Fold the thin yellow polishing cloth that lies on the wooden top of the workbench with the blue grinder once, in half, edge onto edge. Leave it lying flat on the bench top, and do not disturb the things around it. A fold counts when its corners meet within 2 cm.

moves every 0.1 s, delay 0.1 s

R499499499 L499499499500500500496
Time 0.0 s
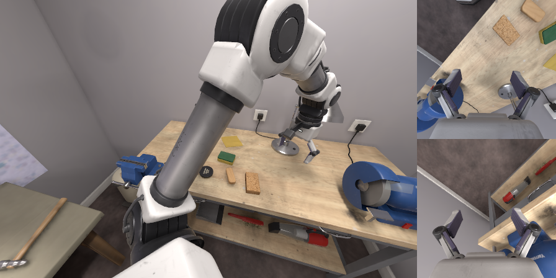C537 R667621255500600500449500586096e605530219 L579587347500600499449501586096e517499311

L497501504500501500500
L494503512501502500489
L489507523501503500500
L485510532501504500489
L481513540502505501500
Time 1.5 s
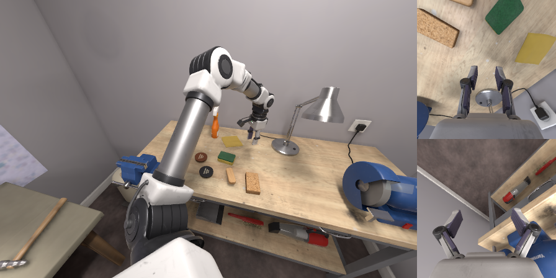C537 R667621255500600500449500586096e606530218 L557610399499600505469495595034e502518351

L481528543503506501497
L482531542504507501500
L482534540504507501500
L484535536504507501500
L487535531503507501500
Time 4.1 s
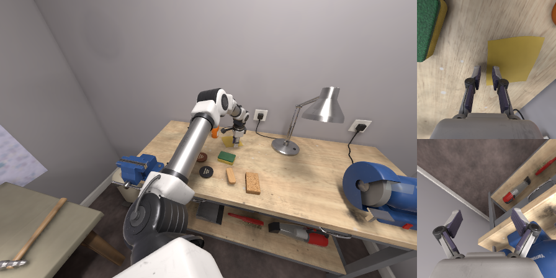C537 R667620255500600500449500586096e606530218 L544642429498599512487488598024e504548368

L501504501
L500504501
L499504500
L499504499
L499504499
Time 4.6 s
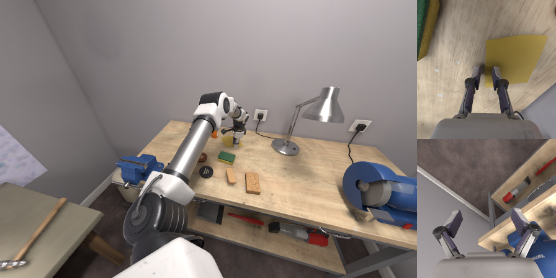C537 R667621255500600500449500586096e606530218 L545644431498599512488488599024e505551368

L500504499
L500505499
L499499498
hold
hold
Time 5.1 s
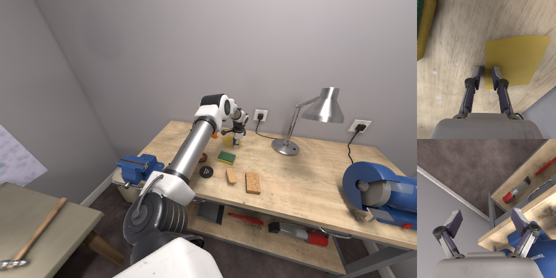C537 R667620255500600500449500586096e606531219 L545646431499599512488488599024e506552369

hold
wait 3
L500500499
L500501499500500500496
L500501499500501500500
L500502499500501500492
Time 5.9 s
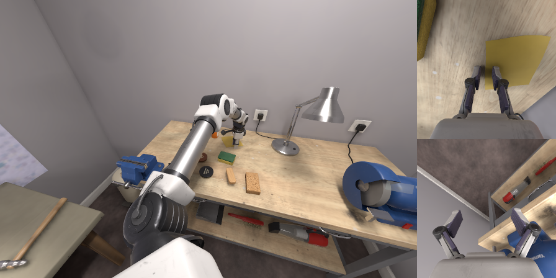C537 R667620255500600500449500586096e606530219 L545646431499599512488488599021e506552369

L499502499501501500500
L499502498501501500496
L499503498500501500500
L499503499500501500496
L499503499500501500500
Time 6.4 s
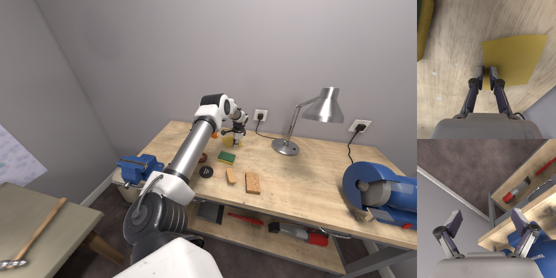C537 R667620255500600500449500586096e606531219 L545646431499599512489488599011e506552369

L499502498500502500495
L499502498499502500495
L499503499
hold
hold
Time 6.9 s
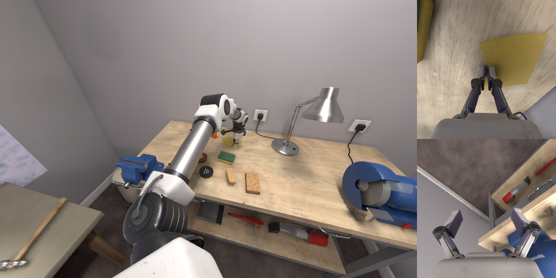C537 R667621255500600500449500586096e606531219 L545646431499599512492488599005e506552369

L499504499500500500490
hold
hold
hold
L499494499501498500500
L498488500503496501500
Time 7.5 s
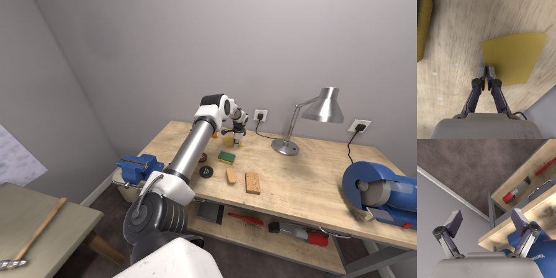C537 R667621255500600500449500586096e606531219 L545646432499599512492487599004e506552369

L497483504505497501500
L496481507506499501500
L495479512507500500500
L494481516507501501500
L494485522507501501500
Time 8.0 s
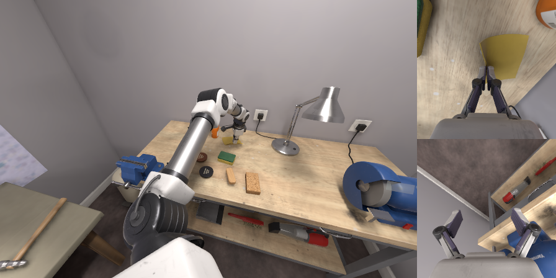C537 R667620255500600500449500586096e606530218 L544639434498598520488480597002e504547367

L493490525507501501500
L493496526507501501500
L493500525506501501500
L494505521505501500500
L495508517504501500500
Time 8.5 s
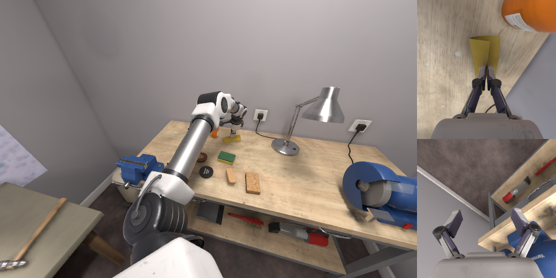C537 R667620255500600500449500586096e606530218 L541635447496595530491470595002e504551369

L496510512503501500500
L497511508
L498510503
L499508500501501500500
hold
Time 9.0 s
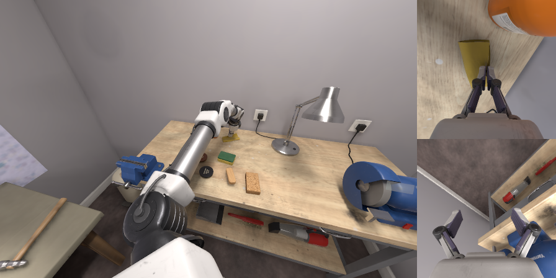C537 R667620254500600500449500586096e606530218 L539641453497594533492467594002e506560370

L499500498
hold
hold
hold
L499499498500499500510
hold
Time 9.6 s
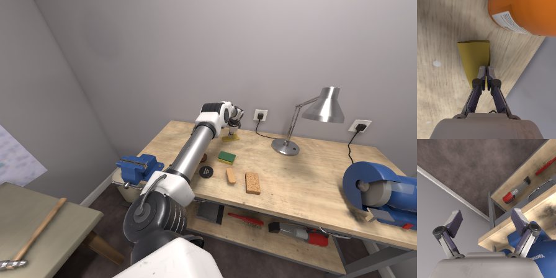C537 R667620254500600500449500586096e606530218 L539642454497594533492466594002e506561370

hold
hold
L499498497501500500514
L499499497
hold
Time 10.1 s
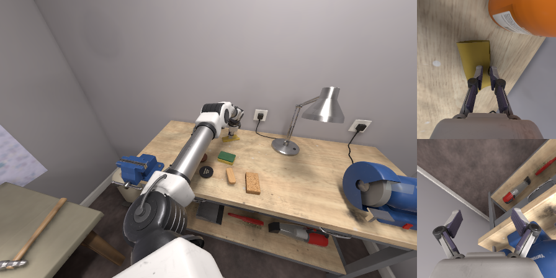C537 R667620254500600500449500586096e606530218 L539642454497594533492466594023e506561370

hold
L499495498
L499489498
L499480496501500500506
L499473492
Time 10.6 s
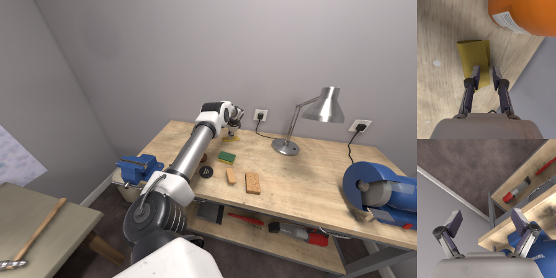C537 R667620254500600500449500586096e606530218 L539641454497594534492466594026e506560370

L498467487500500500520
L496463483
L495462481500499500532
L494465480
L494471483500500500535
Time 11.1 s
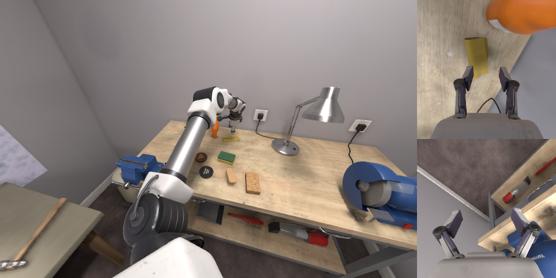C537 R667620254500600500449500586096e606530218 L539626448497594535492465593061e499545368

L495479487
L497487491
L498494495
hold
hold
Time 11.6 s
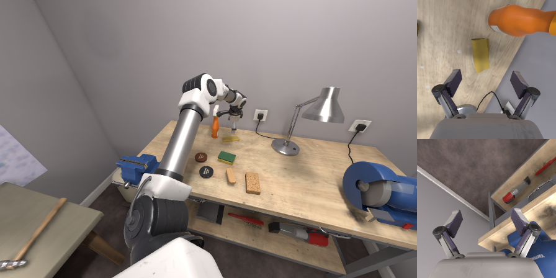C537 R667620255500600500449500586096e606531218 L537617443497594535492465593096e493537366

hold
hold
hold
hold
hold
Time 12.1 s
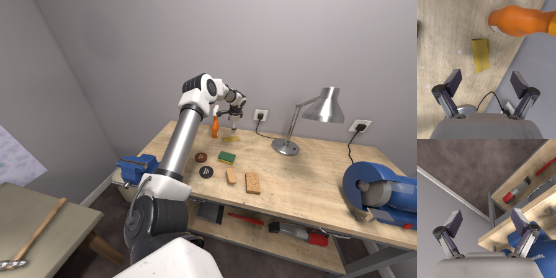C537 R667620255500600500449500586096e606530218 L537617443497594534492466593096e493537366

hold
hold
hold
hold
hold
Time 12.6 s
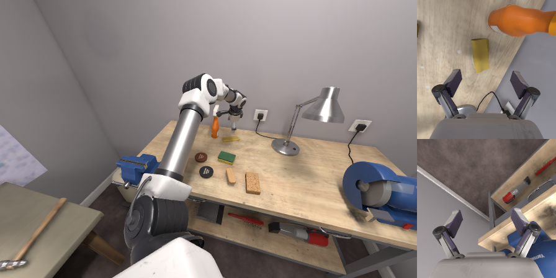C537 R667620255500600500449500586096e606530218 L537617443497594534492466594096e493537366

done
